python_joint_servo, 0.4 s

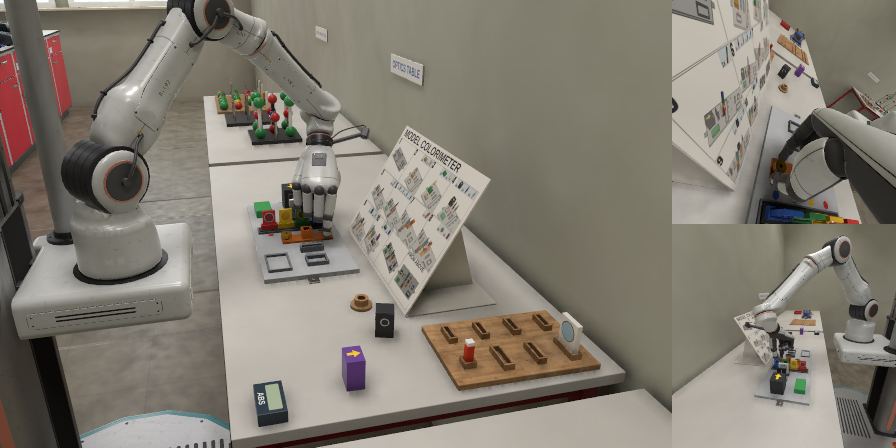R joints -37 36 95 -51 96 122, 506 210 40, -1 0 -100, -26 -97 0, 11, tips 21 43 177, 22 88 178, 10 62 98, -14 58 88, -31 58 79. Torso joints 471. Base. Camera 245 -1022 592, 21 89 -40, 97 -23 -1
arm.servo_j([-0.639, 0.632, 1.659, -0.892, 1.681, 2.136])
arm.gripper.move(0.011)
arm.move_thumb(0.021, 0.043, 0.177)
arm.move_index(0.022, 0.088, 0.178)
arm.move_middle(0.010, 0.062, 0.098)
arm.move_ring(-0.014, 0.058, 0.088)
arm.move_little(-0.031, 0.058, 0.079)
torso.move(0.471)
base.move(0.000, 0.000, 0.000)

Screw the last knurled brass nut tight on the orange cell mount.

arm.gripper.move(0.005)
arm.move_thumb(0.002, 0.049, 0.177)
arm.move_index(0.040, 0.083, 0.178)
